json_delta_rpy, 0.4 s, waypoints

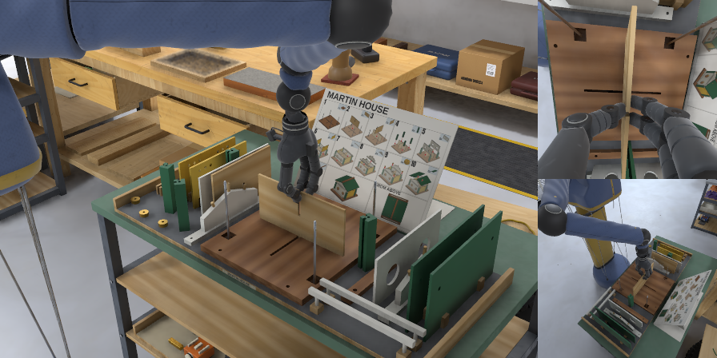R 733 -257 155, 8 1 -100, 99 8 8, 0, tips 0 -11 176, 15 10 177, -15 10 178. Base. Camera -245 -1243 968, 58 65 -49, 73 -68 -3

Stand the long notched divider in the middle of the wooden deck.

{"arm": {"position": {"x": 0.3, "y": 0.6, "z": -3.5}, "rotation": {"roll": -0.1, "pitch": 0.6, "yaw": 0.0}, "thumb": {"thumb_x": 0.0, "thumb_y": -1.6, "thumb_z": 0.0}, "index": {"index_x": 0.0, "index_y": 1.7, "index_z": 0.1}, "middle": {"middle_x": 0.0, "middle_y": 1.7, "middle_z": 0.0}}}
